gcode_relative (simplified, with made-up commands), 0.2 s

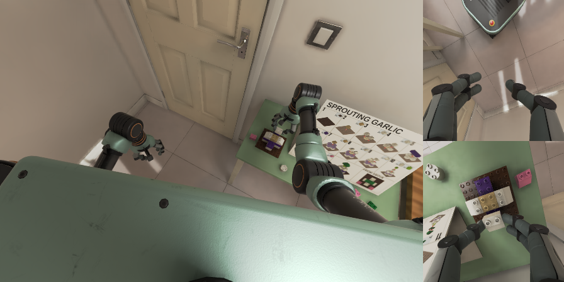R 569 -242 831, -6 3 -100, 59 80 -1, 30, tips 0 -21 146, 12 21 147, -12 30 147. L 317 309 867, 0 0 -100, -67 74 0, 42, tips 0 30 146, 12 -29 147, -12 -28 146. Base. Camera 114 12 1531, 43 8 -90, 19 -98 0

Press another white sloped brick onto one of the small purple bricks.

T1 G91 G1 X0.2 Y-0.7 Z0.1 A0.0 B0.0 C0.0 S14.6
